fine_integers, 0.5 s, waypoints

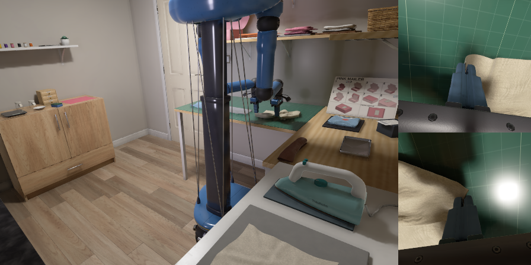R 403 -163 857, 13 0 -99, -99 0 -13, 2. L 404 2 858, 14 0 -99, 99 -1 14, 2. Base. Camera -1204 -821 1380, 70 62 -36, 65 -76 -6
40321,-16327,85721,-21543,21501,-1438,197,40361,241,85784,21585,21468,1521,210,0,0,0

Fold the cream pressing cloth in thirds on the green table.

34829,-16342,83001,-22411,22363,400,266,34898,236,83005,22460,22361,-373,515,-2,-24,-1
